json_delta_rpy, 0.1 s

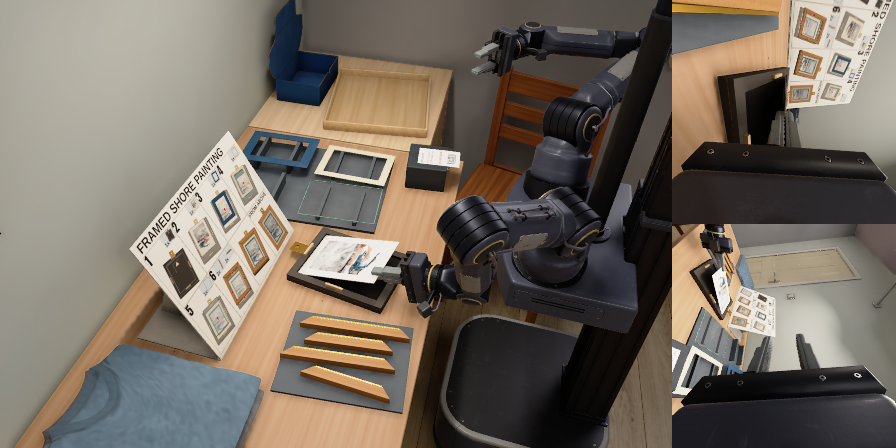R 311 -246 357, 50 87 0, 0 0 100, 35. L 418 274 70, 95 -14 -28, 27 -4 96, 1. Base. Camera 201 1277 1080, 23 -73 -65, -95 -31 1

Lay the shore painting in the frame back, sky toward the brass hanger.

{"left": {"grip": 0.37}}
